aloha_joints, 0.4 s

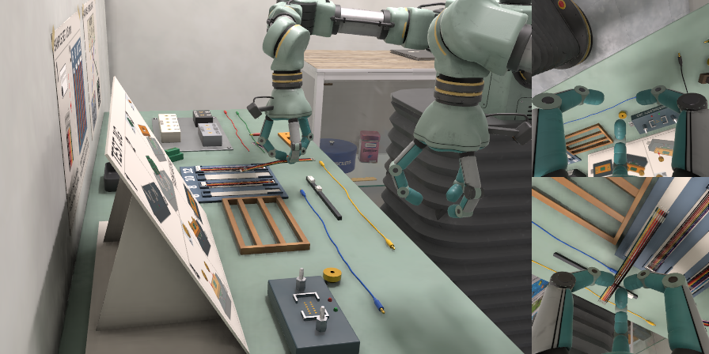R joints 95 16 -97 95 -110 94 -40, 477 3 73, -5 10 -99, 0 -100 -10, 13, tips 0 -18 133, 11 8 131, -11 8 130. L joints 93 79 -80 120 -127 126 92, 367 409 139, 0 0 -100, -6 100 -1, 49, tips 0 32 133, 28 -16 133, -28 -17 134. Torso joints 263. Base. Camera 767 1076 446, -21 -92 -35, -98 21 3
[1.631, 1.370, -1.392, 2.098, -2.219, 2.200, 1.600, 0.35, 0.000, 0.032, 0.133, 0.028, -0.016, 0.133, -0.028, -0.017, 0.134, 1.664, 0.278, -1.699, 1.655, -1.918, 1.641, -0.706, 0.09, 0.000, -0.018, 0.133, 0.011, 0.008, 0.131, -0.011, 0.008, 0.130, 0.263, 0.000, 0.000, 0.000]

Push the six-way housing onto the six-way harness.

[1.631, 1.372, -1.392, 2.099, -2.219, 2.199, 1.599, 0.35, 0.000, 0.032, 0.133, 0.029, -0.016, 0.133, -0.028, -0.017, 0.134, 1.640, 0.280, -1.709, 1.657, -1.935, 1.619, -0.695, 0.00, 0.000, -0.014, 0.131, 0.010, 0.005, 0.130, -0.010, 0.006, 0.129, 0.263, 0.000, 0.000, 0.000]
